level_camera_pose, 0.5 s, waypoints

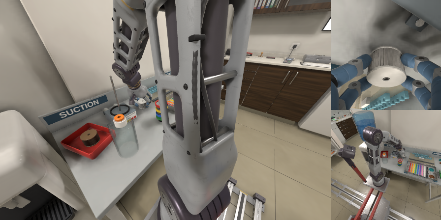R -131 326 550, 7 89 46, -99 0 15, 40, tips 19 -27 146, 18 29 147, -18 29 147, -18 -28 147. Base. Camera 358, 0 57 82, 100 0 0
R467581388507589546401500515040t500500500i500500500m500500500r500500500 B500500500

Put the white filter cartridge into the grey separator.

R465563385507589546401500515023t500541478i500444464m500444464r500555465
